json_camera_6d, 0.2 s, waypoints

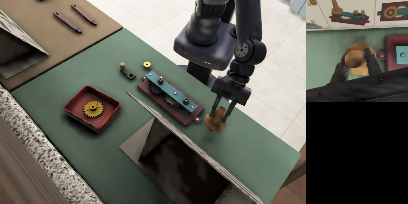R 215 46 806, -30 86 42, -87 -42 24, 32. Base. Camera 761, 6 -58 -81
{"arm": {"position": [0.215, 0.046, 0.806], "rotation": [-0.383, 0.296, -0.875, -0.874, -0.423, 0.240], "gripper": 0.032}, "base": [0.000, 0.000, 0.000]}

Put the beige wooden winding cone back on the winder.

{"arm": {"position": [0.193, 0.018, 0.800], "rotation": [-0.425, 0.275, -0.862, -0.845, -0.462, 0.269], "gripper": 0.001}, "base": [0.000, 0.000, 0.000]}
